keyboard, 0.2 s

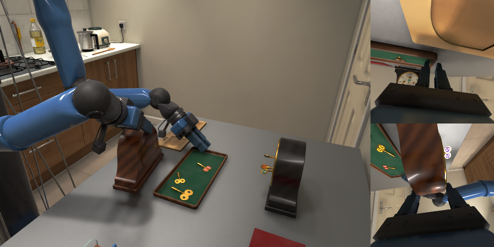R -135 336 673, 23 64 73, -95 0 30, 65. L 67 468 789, 69 65 -33, 42 0 91, 17. Base. Camera 493, 0 44 90, 100 0 0

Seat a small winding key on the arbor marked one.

R> x8 L> z4
